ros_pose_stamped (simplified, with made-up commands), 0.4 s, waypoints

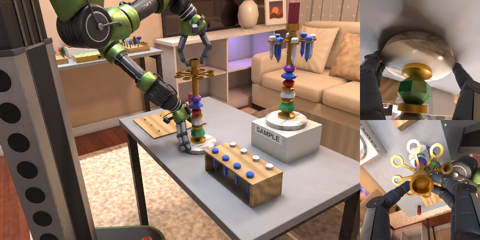R 409 145 326, 0 0 -100, -99 -14 0, 31, tips 0 -23 144, 12 27 146, -12 24 146. L 392 154 15, 39 -23 -89, 46 89 -3, 126, tips 0 69 145, 12 -73 147, -12 -74 147. Base. Camera 379 -888 538, -3 92 -39, 100 1 -7
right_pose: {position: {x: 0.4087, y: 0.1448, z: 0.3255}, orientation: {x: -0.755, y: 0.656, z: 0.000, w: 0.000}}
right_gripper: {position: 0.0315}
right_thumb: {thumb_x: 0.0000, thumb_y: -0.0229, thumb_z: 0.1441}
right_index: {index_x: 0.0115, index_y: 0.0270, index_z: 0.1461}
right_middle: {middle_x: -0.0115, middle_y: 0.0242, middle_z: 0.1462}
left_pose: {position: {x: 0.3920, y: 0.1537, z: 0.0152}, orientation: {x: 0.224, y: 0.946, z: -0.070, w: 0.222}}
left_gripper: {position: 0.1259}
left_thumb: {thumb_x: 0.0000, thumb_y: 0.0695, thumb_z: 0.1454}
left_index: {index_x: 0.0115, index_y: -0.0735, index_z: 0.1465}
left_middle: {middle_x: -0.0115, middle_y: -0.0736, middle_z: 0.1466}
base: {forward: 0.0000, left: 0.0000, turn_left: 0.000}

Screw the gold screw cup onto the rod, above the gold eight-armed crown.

right_pose: {position: {x: 0.4088, y: 0.1450, z: 0.3260}, orientation: {x: -0.769, y: 0.640, z: 0.000, w: -0.001}}
right_gripper: {position: 0.0177}
right_thumb: {thumb_x: 0.0000, thumb_y: -0.0198, thumb_z: 0.1441}
right_index: {index_x: 0.0115, index_y: 0.0242, index_z: 0.1461}
right_middle: {middle_x: -0.0115, middle_y: 0.0213, middle_z: 0.1462}
left_pose: {position: {x: 0.3919, y: 0.1537, z: 0.0153}, orientation: {x: 0.223, y: 0.947, z: -0.069, w: 0.222}}
left_gripper: {position: 0.1112}
left_thumb: {thumb_x: 0.0000, thumb_y: 0.0339, thumb_z: 0.1491}
left_index: {index_x: 0.0115, index_y: -0.0424, index_z: 0.1526}
left_middle: {middle_x: -0.0115, middle_y: -0.0454, middle_z: 0.1524}
